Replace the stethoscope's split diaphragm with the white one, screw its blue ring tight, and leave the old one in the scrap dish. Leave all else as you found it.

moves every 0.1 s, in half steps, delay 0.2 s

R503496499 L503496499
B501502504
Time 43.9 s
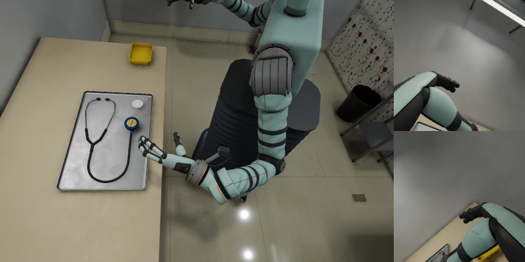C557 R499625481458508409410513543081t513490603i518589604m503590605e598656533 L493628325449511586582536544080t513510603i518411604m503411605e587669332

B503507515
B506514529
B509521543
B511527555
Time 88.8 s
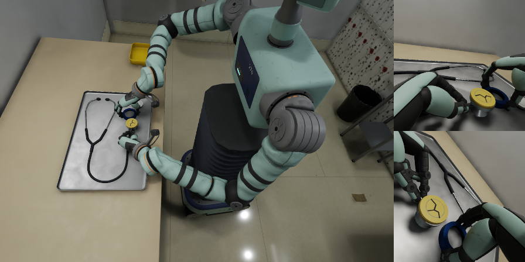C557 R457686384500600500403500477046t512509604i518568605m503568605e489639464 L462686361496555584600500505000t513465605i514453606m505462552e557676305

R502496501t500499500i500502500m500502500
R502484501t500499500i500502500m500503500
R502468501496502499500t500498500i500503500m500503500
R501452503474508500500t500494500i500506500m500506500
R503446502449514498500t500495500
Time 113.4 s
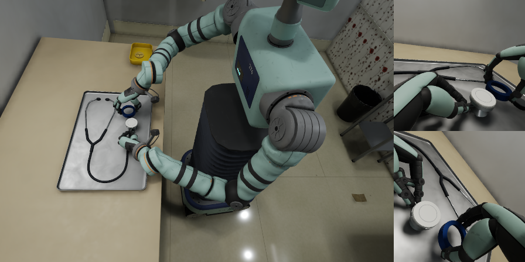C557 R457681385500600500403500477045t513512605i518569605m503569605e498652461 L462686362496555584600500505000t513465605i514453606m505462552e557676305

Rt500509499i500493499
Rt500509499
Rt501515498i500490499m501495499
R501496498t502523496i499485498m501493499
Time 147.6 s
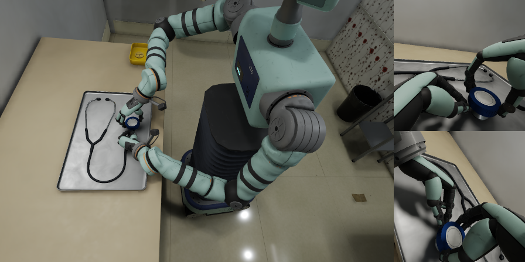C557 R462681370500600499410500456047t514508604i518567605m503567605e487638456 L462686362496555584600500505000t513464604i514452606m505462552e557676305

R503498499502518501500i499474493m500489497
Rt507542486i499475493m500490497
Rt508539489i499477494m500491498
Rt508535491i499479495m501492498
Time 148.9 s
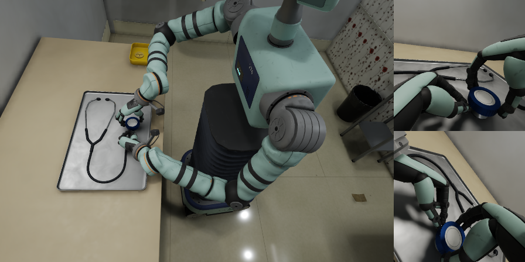C557 R462681371500600500404500472050t510505604i518568605m503567605e487640452 L462686361496555584600500505000t513464604i514453606m505462552e557676305

R502456501t501488499i500515499m500517500
R502448501t501490499m500513500
R502462501i500506499
hold
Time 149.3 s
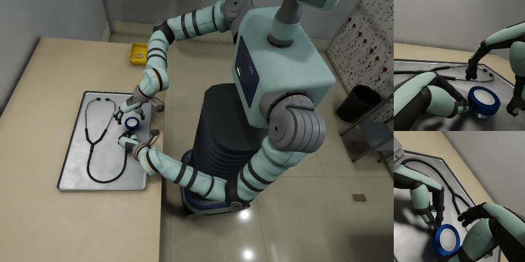C557 R462675370500600500404500472075t512495604i518583605m503582605e486638452 L462686361496555584600500505000t513464604i514453606m505462552e557676305

hold
hold
hold
hold
R500488512487504498500 Lt506461473i509542471
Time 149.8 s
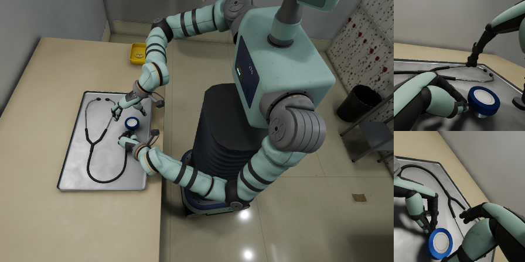C557 R462671371500600500404500472081t513489603i518590604m503589605e485636452 L462686361496555584600500505000t513464604i514453606m505462552e557676305

R495480523476508496500 L502496501500498500500t503476488i505528486m500500502
R494478527472508496500 Lt500515503i500497501m500501506
R496478528472508496500 L502498501500500500500t500543500i499462499m500501507
R496478528472508496500 L502498501t500547497i499456496m500500505
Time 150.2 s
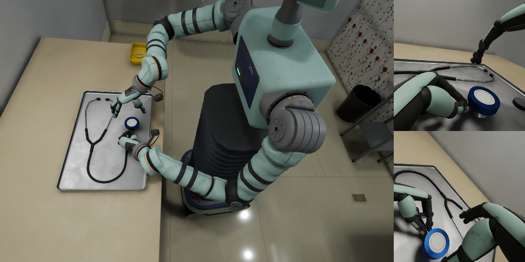C557 R461668373502599489403499475081t513489603i518589604m503589605e486637457 L462686361495555584600500506000t513465605i514453606m505462553e557676306

R495478526472508496500 L503494499m500500505
R495478526472508496500 L502484494t500515496i500486496
R495480526472508496500 L503470485t500503499
R495480526472508496500 L506454476i500501500
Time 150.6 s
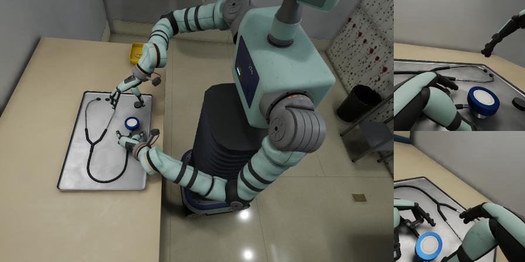C557 R460664378504594467402498482081t513489603i518589604m503589605e491638468 L462685361495555584600500506060t513510603i513411604m505463561e557676306

R495480526471508498500e531502544 L512442467
R494480524471508498500 L522434455
R494480524472508496500 L528430449
R496480524472508496500 L527434451
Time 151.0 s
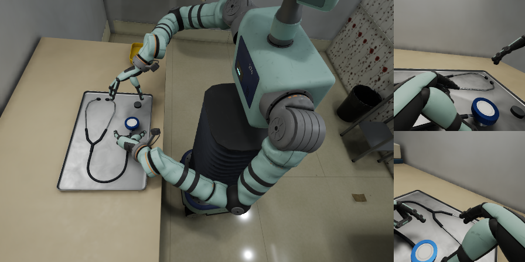C557 R458660384504585447401497488081t513489603i518589604m503589605e498639479 L464675355495555584600500506061t513511603i513411603m505463562e557675300

R496480524472508496500 L524442456
R495480526472508496500 L521452464e503484466
R496482524473508497500 L516462472
R498488513484506499500 L510478485
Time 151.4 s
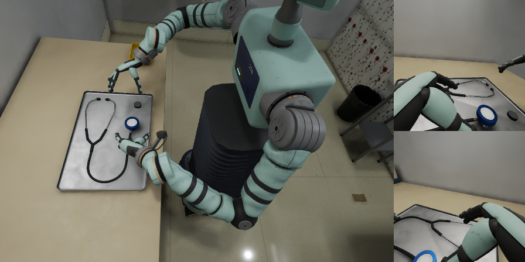C557 R457655388503572430400499495081t513489603i518589604m503589605e505640487 L469662345495555583600500506061t513511603i513411603m505463562e558670289

R499494504496502499500
hold
hold
hold
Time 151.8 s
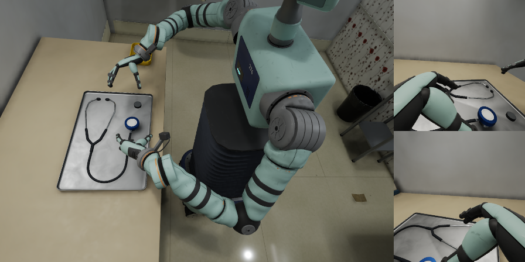C557 R456653391501564424400500498081t513489603i518589604m503589605e510641491 L471658342495555584600500506061t513511603i513411603m505463562e559669285

hold
R504498501
R504498498
hold
hold
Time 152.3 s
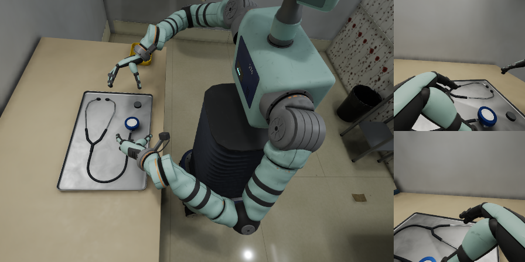C557 R456654391501565424400500498081t513489603i518589604m503589605e510641491 L471658342495555584600500506061t513511603i513411603m505463562e559669285

hold
hold
hold
hold
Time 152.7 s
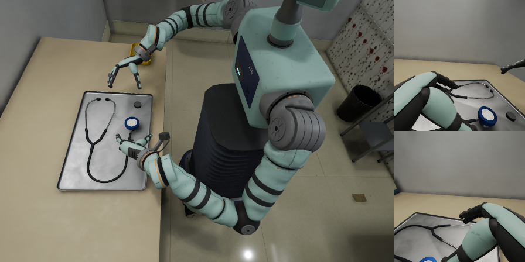C557 R456654390501565424400500498081t513489603i518589604m503589605e510641490 L471658342495555584600500506061t513511603i513411603m505463562e559669285

hold
hold
hold
hold
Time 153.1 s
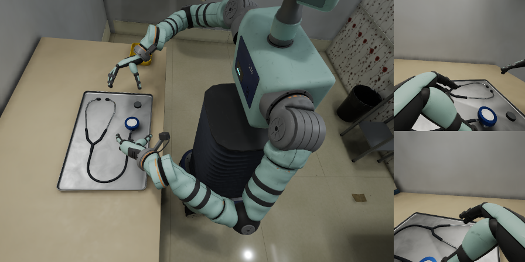C557 R456654390501565424400500498081t513489603i518589604m503589605e510641490 L471658342495555584600500506061t513511603i513411603m505463562e559669285

done
